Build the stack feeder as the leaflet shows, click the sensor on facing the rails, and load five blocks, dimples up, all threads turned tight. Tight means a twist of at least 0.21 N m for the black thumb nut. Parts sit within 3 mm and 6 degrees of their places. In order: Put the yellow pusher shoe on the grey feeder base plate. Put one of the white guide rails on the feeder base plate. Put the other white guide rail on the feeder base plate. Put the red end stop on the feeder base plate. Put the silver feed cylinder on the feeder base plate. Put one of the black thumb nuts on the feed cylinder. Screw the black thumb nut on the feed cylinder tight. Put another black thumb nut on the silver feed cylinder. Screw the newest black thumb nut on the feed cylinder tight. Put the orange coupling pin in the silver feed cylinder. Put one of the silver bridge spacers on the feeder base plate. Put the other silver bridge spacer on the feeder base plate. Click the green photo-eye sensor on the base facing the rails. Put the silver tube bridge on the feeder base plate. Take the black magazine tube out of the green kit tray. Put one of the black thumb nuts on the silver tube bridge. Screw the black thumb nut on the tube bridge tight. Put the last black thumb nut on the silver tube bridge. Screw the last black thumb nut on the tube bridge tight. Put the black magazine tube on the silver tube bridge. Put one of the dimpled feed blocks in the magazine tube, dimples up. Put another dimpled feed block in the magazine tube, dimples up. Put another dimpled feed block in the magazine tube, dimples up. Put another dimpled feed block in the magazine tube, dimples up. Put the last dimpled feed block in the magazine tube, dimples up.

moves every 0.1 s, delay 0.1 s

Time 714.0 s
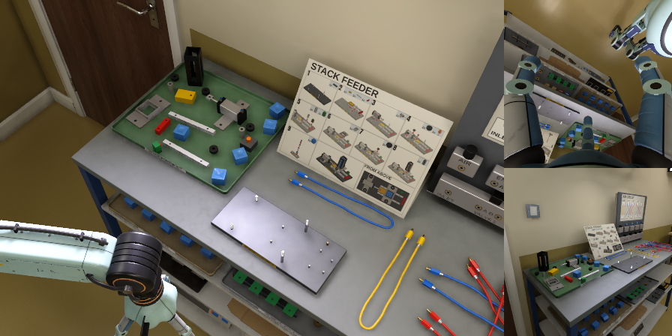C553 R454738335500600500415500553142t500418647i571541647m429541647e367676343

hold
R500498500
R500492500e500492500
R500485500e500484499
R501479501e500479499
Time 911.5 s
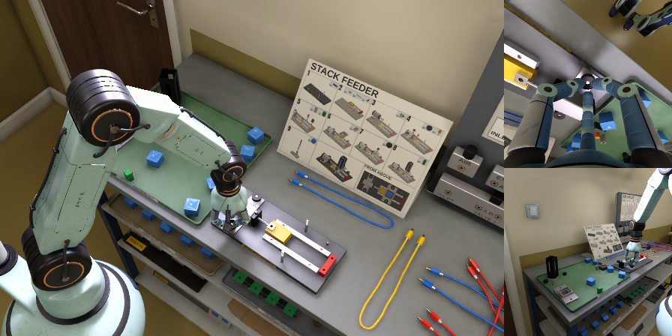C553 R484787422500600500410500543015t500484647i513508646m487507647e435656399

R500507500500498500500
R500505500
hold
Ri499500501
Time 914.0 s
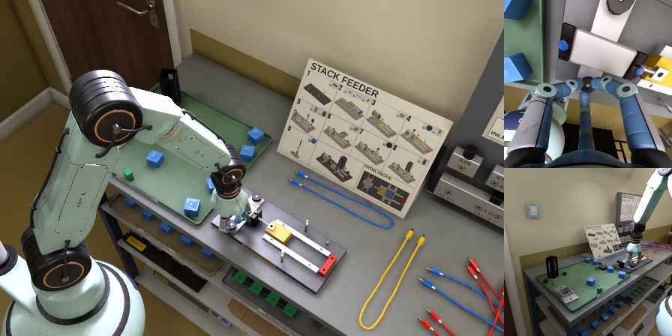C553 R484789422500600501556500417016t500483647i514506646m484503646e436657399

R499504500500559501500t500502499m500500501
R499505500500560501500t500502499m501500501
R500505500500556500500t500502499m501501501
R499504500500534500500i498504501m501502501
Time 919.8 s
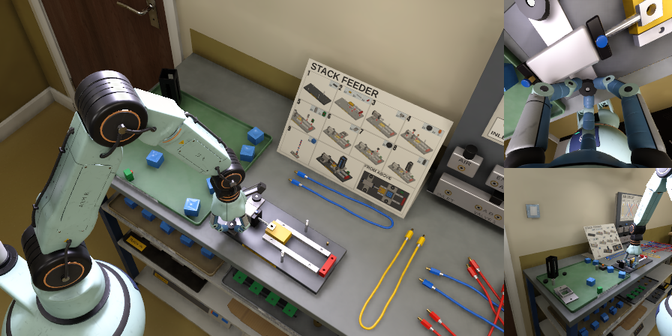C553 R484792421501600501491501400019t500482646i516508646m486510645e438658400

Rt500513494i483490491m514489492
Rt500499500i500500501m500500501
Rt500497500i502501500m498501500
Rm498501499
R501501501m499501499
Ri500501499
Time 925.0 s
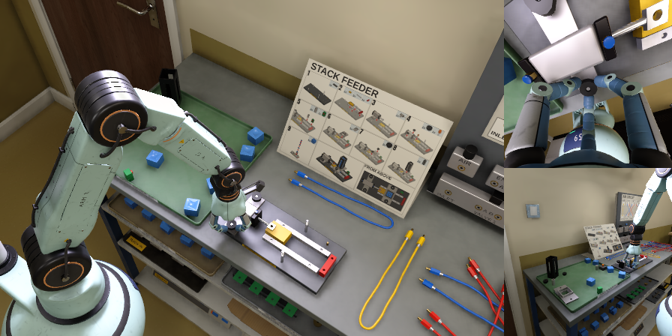C553 R484792421501600501498501400025t500479646i520508646m484511646e438658400

hold
Rt500500499i499500500
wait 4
R502500501500498500500
R502500501500489500500
R502500501499478500500
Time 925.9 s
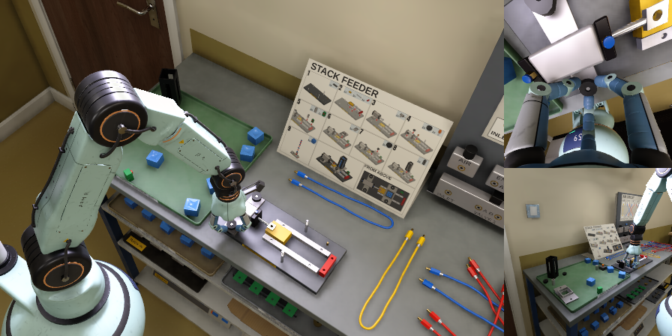C553 R484792422501600501499501400025t500479645i520509647m484511646e438658400

R501500500499473500500
R500500500499473500500m503500499
R500500500500473500500t500501500
R500501500500474500500m503499499
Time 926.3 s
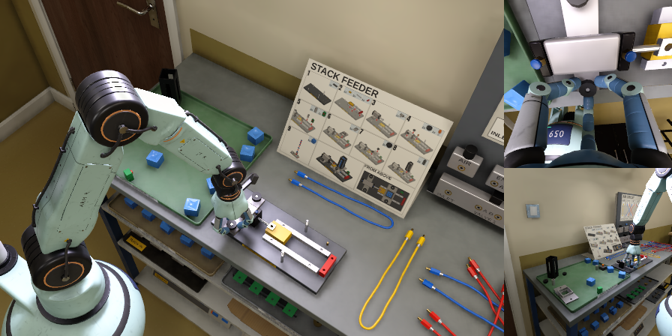C553 R484792422501600500535500406026t500479645i519509646m482511646e438658400

R500500500500484500500
R500500500m503499499
hold
Rt500502500i501499500
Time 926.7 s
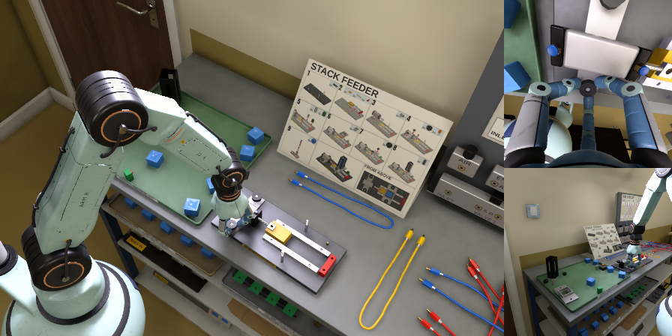C553 R484792422501600501557500418025t500479645i518509647m483511646e438658400

Rt500497501i496498500m499500500
Ri496499500m498500501
Rt500498501i499501500
Rt500512496i485493492m514491493
Rt500524488i472485480m528483481
Rt500529482i464480469m536479470
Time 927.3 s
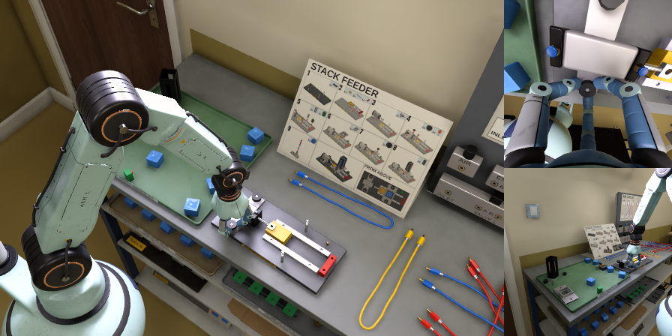C553 R485792422501600501557500418021t500481645i516508646m483510646e438658400

Rt500523487i469483476m531482477
Rt500525485i467483473m533481473
Rt500526484i466482471m535480471
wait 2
R499499500500506500500
R499499500500511500500
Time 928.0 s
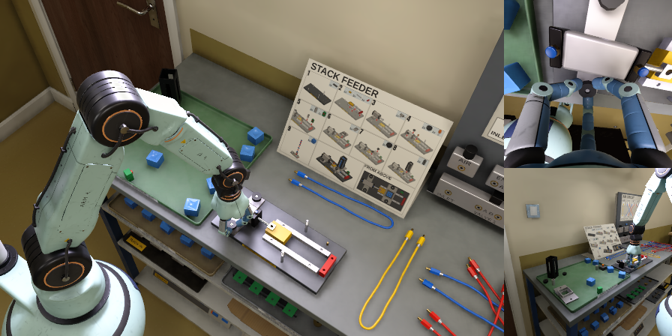C553 R485792422501600500554500416019t500482644i515507645m484510645e439658401

R500499500500513500500
R500499500500514500500i464485471
R500499500500514500500
R500499500500514500500i462487471m531477472
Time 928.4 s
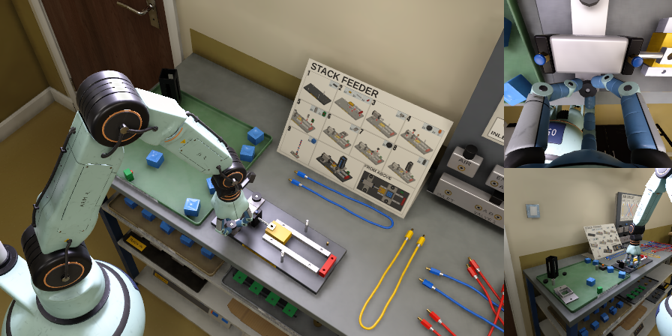C553 R484792422500600500535500406019t500483644i517504645m487512645e439658401

R500499500500514500500
R500499500500514500500i461489470m530474472
R500499500500514500500
R500499500501514500500
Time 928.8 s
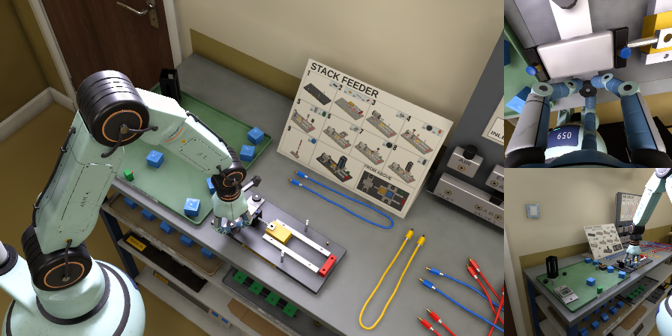C553 R484792422501600500517500402019t500483644i517504645m487513645e439658401

R500499500501514500500i460490471m529473472
R500499500500513500500
R500499500500508500500i460492471
hold
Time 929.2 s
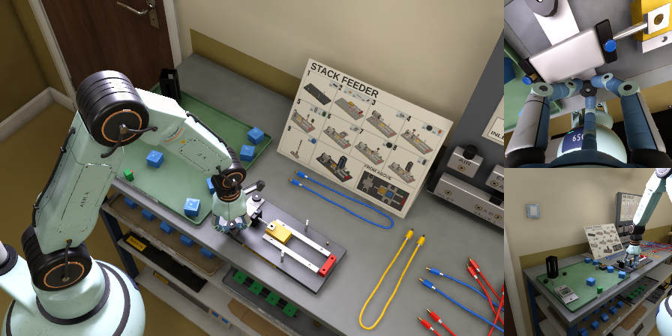C553 R484792422501600501499501400019t500483644i518503645m488513645e439658400

R500500500500499500500i459493470m528471471
hold
Rt501525485i458494470m528471471
hold
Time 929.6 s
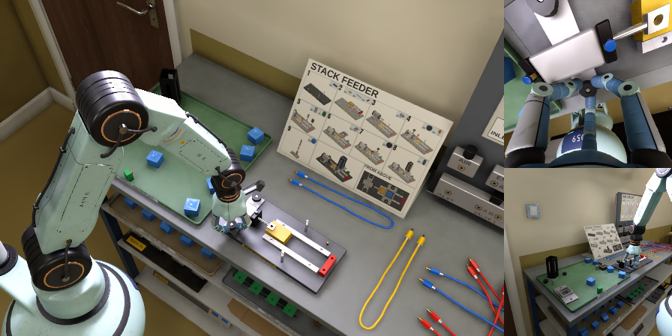C553 R484792422501600501500501400019t500483644i517504645m487513645e438658400

Rt501525485i458494470m528470471
R500500500499498500500t501515492i473493484m518481486
R500500500499492500500t500501499i497499499m502498499
R500500500500490500500t500498500i502501500m499501500
Rt500497500i502501500m498502500
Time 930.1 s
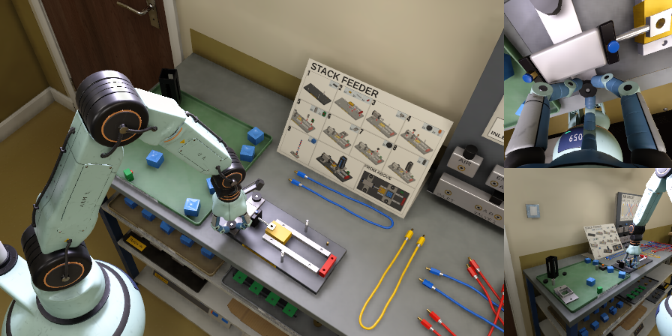C553 R484792422501600501509500400022t500481645i518504646m486513645e438658400

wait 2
Rt500501500
Rt500502500
hold
R500489501500498500500t500501502i497505501m499496501
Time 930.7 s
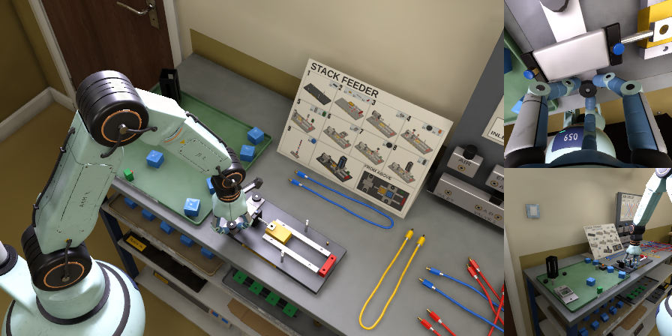C553 R484792422501600501511501401025t500480645i520505646m484514645e438658400

R499466504500495500500t500505498i486498495m508490496
R498454513499491501500t500513493i477491487m519485488
R496460530499486501500t500516492i478488486m521486487
R495474544499483501500t500494504i510506505m491504505
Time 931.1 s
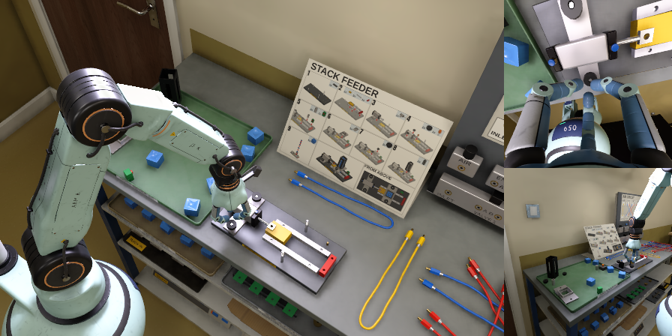C553 R484778426501600500521500402000t500489641i505502639m494503640e429653398

R496489534500488500500
R499498513500495500500
hold
R500500499
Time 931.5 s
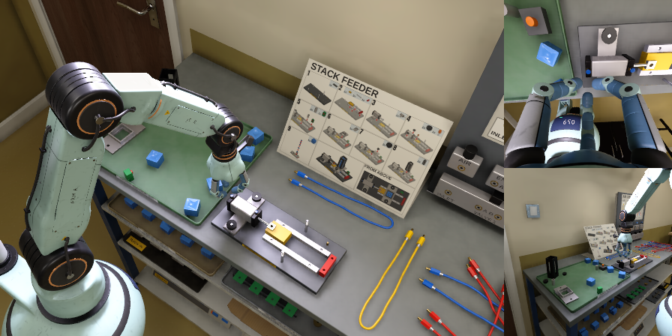C553 R483773437501600500535499406020t500481646i516508645m484508646e428653400

hold
hold
R498496512500496500500
R496491531500490500500
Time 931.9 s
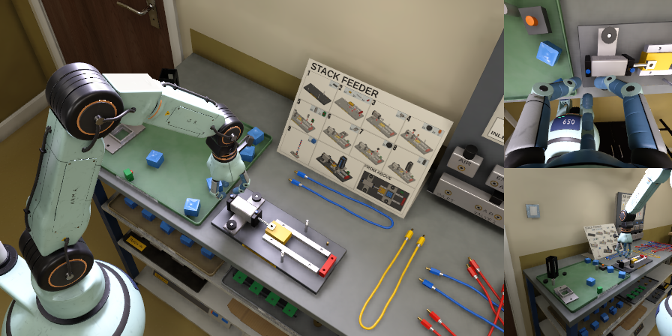C553 R483773437501600500535500406024t500480647i517510646m483509646e428653400

R494491547500485500500
R493496554500483500500
R493506553500482501500
R494516547500482501500
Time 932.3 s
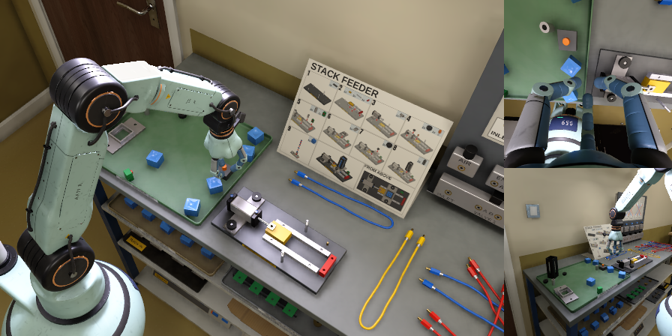C553 R480770455501600499553499415024t500480647i517510646m483509646e429656407

R495524534501485500500
R498529516501491500500
R499523504501496500500
R500511500
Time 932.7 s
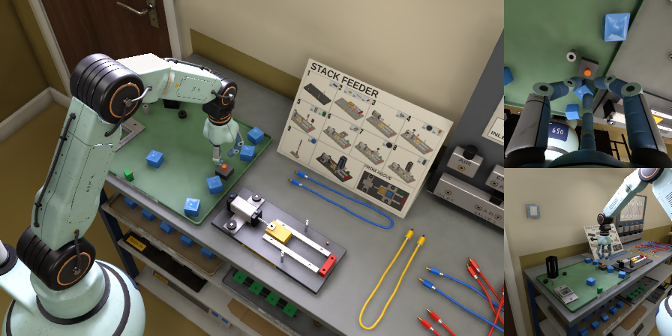C553 R478781470500600499571499429024t500480647i517510646m483509646e434665419

hold
hold
hold
R500507500
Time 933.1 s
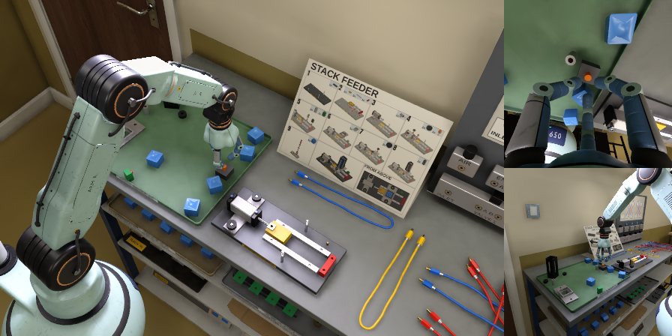C553 R478783470500600500571500429024t500480647i517510646m483509646e434665419

R500515500
R500519500
R500518500
R500514500
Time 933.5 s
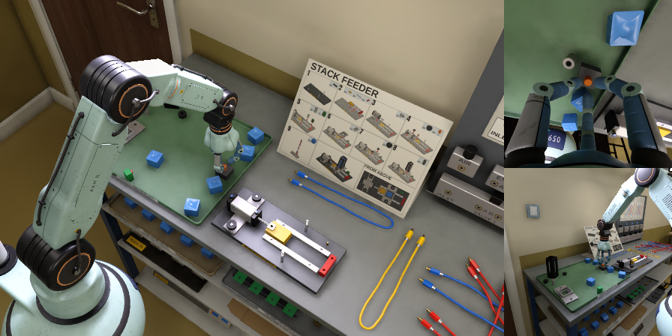C553 R478788470500600500571500429024t500480647i517510646m483509646e435667421

R500509500
hold
hold
Rt500505500i497498500m504498500
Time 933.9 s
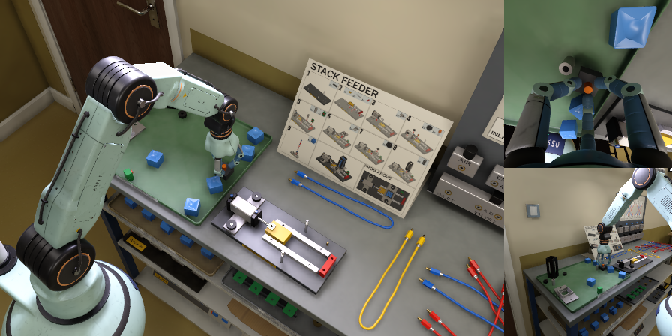C553 R478792470500600500571500429024t500480647i517510646m483509646e437669423

hold
Rt500500499i496498500
Rt500499499i496498500m504498500
Ri496498500m504498500
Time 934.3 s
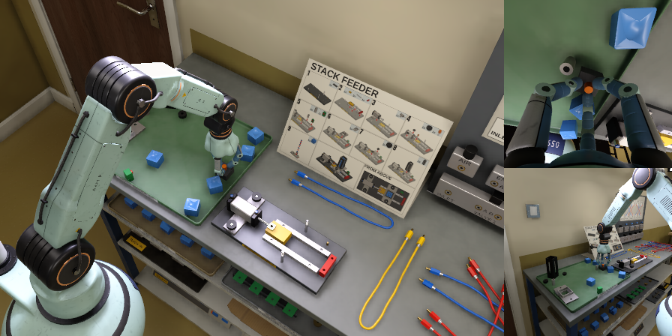C553 R478792470500600500571500429017t500481646i514508646m487507646e437669423

Ri496498500
Ri496498500m504498500
Rt500502499i497499498m503499498
R500501500t500507497i492496495m508496495
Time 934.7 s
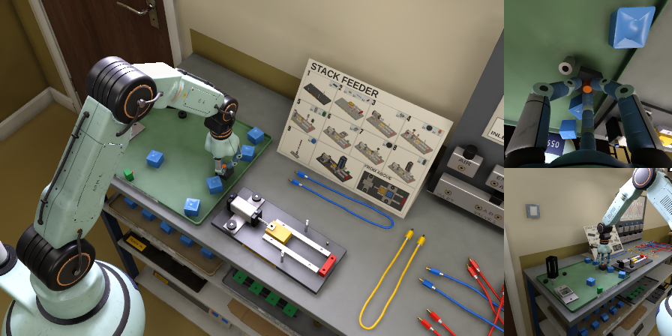C553 R478792470500600500571500429014t500480646i511506647m489506647e437669423

Rt500510496i488493492m513493492
Ri488493493
Ri488494493
hold
hold
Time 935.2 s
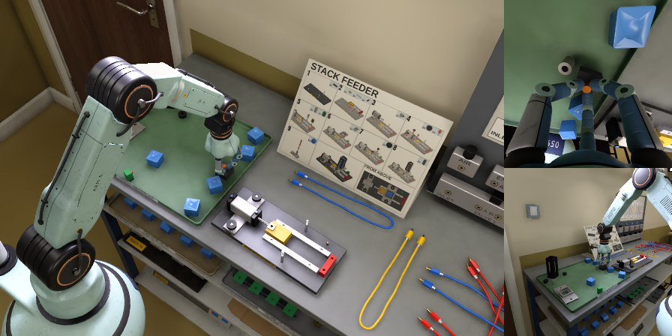C553 R478792470500600500571500429009t500485645i510505645m490505645e437669423

R501476498500501500500
R504453494500503500500
R511453480500506500500
R520466467500508501500
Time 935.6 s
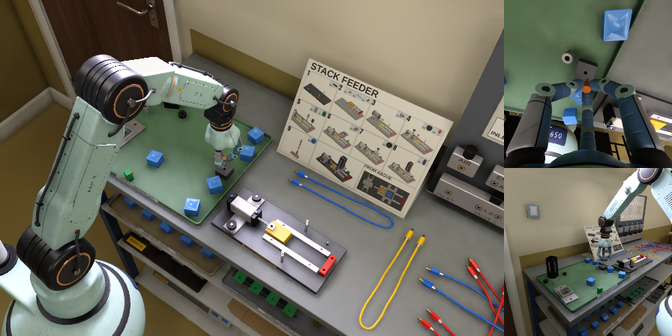C553 R480779468501600500569500427009t500485645i510505645m490504645e434664418

R528480459500509501500
R531491455499510500500
R530496453499509500500
R531496452499509500500
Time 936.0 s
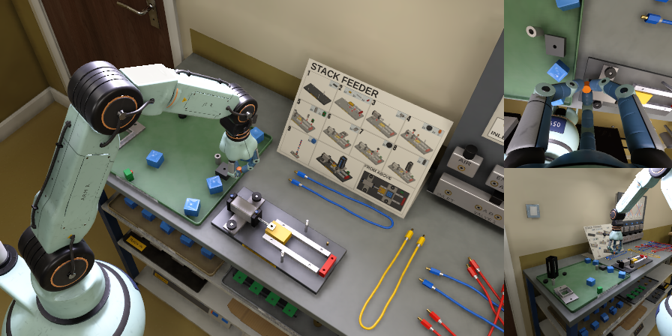C553 R492772449500600500557500418009t500485645i510505645m490504645e434659408

R531496453499509500500
R531498452500509499500
R529503455500509499500
R525509461499508500500
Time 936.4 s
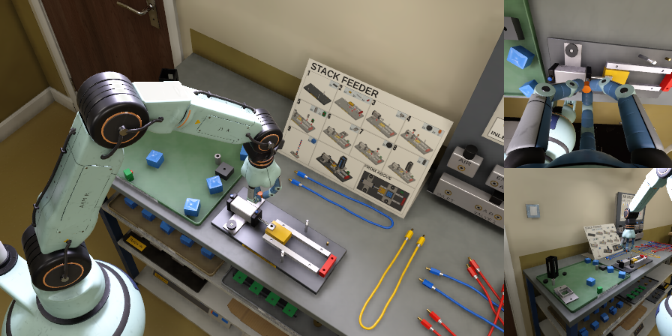C553 R507771426500600501544501410009t500485645i510505645m490504645e441658398

R516519476499506500500
R507525490499503499500
R502518498499501499500
R500506500
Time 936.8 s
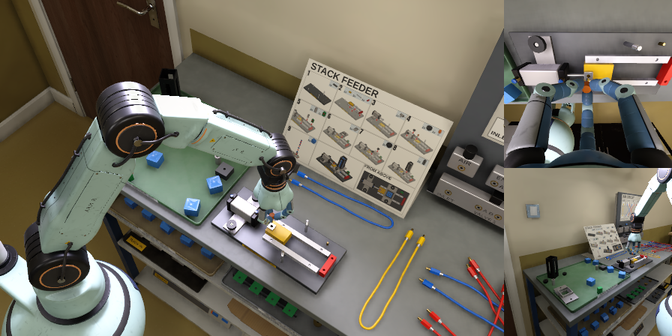C553 R511779419499600500539500408009t500485645i510505645m490504645e446661397

hold
Ri488495493m512495493
hold
hold
hold
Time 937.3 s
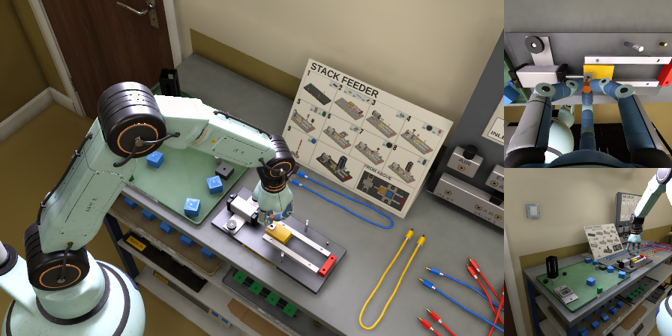C553 R511779419500600500539500408009t500485645i510505645m490504645e447662397

R515500504
R527501507
R520508506
R507514502
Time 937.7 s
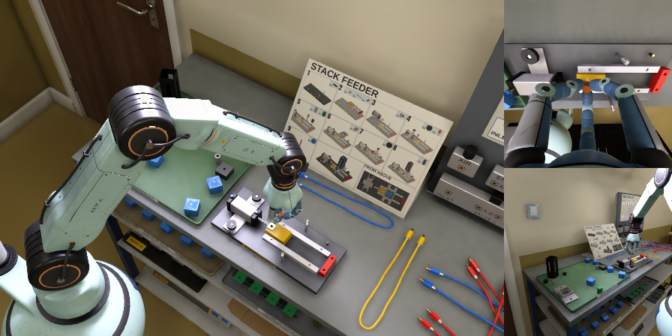C553 R518780421500600500539500408009t500485645i510505645m490504645e450665398

R500513500
R499510499
R499506499
R498502498
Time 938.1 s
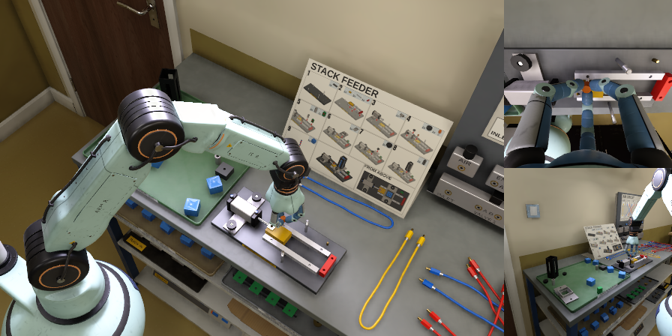C553 R518785421500600500539500408009t500485645i510505645m490504645e454668400

R498500497
R498500498
R499500499
hold
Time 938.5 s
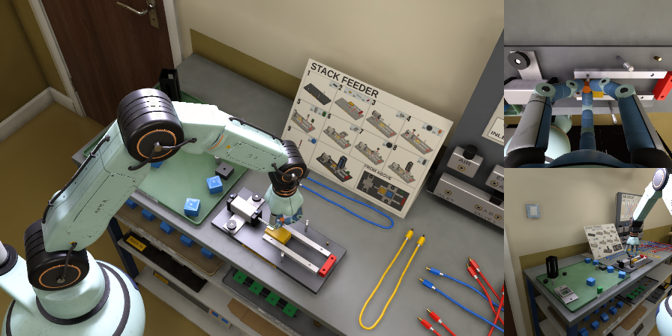C553 R518785420500600500539500408009t500485645i510505645m490504645e453667399

R501498501t500507497i488496494m513496493
R501495502
R501488501
R498482500
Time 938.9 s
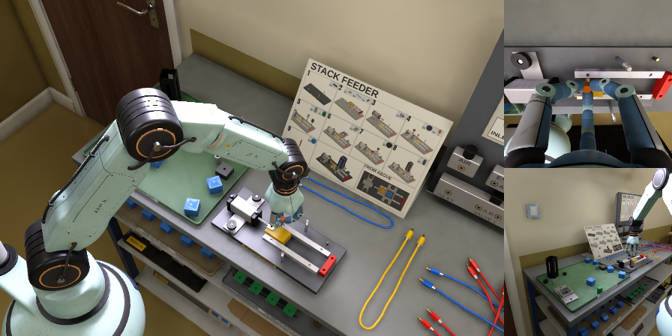C553 R518784420500600500539500408009t500485645i510506645m491505645e453667399

R486487497
R476495495
R482499496
R494500499
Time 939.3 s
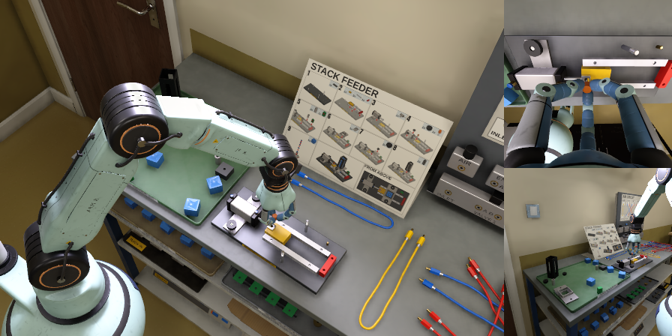C553 R511779419501600500539500408009t500485645i510506645m491505645e446662397

hold
hold
hold
hold
R500501499
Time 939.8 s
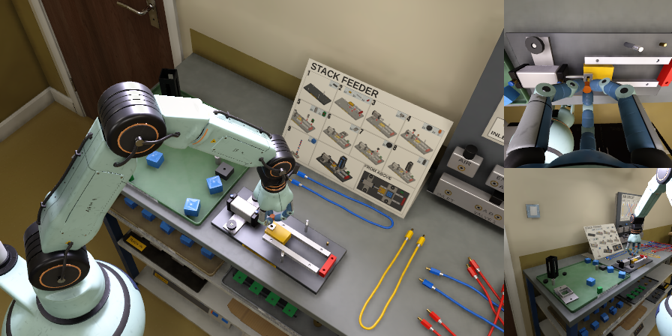C553 R511779419500600500539500408009t500485645i510506645m491505645e447662397

R501502498501500501500
R501504497
R500505498
R499505500
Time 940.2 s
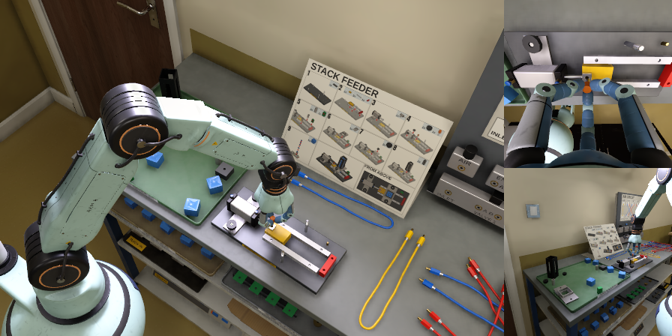C553 R511781418499600501539501408009t500485645i510506645m491505645e448662397

R500506501
R500506500
R500506500
R500506500
